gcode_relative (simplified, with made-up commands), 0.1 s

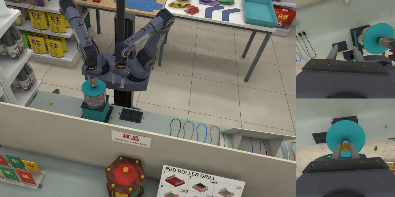R 336 -85 335, 0 0 -100, -4 -100 0, 29. L 362 79 383, 19 -7 -98, -34 -94 0, 48. Base. Camera 1426 352 1457, -68 -5 -74, -16 98 8

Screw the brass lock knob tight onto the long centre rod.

T1 G91 G1 X0.0 Y-0.4 Z-0.1 A-0.1 B0.0 C-11.2 S0.0
